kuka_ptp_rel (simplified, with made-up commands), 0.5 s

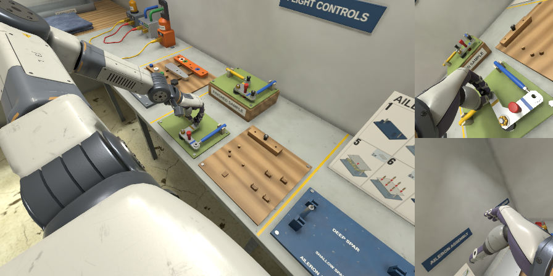R joints 32 54 23 137 28 -89 92, 477 -427 529, 94 20 -26, 29 -89 36, 96, tips 15 -12 123, 21 106 124, 4 106 125, -13 107 122, -28 104 102. L joints 8 103 -49 107 76 -7 14, 426 507 58, 7 2 -100, -98 17 -7, 3, tips 15 -38 124, 24 -54 125, 5 -57 125, -10 -43 56, -22 -42 51. Torso joints 766. Base. Head 49 50. Camera 100 58 605, 42 49 -77, 76 -65 0

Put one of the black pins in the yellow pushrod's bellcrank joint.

L: PTP_REL {A1 0.80, A2 -0.74, A3 -0.80, A4 -0.19, A5 -2.24, A6 -0.22, A7 1.67}
L: GRIP(0.0)
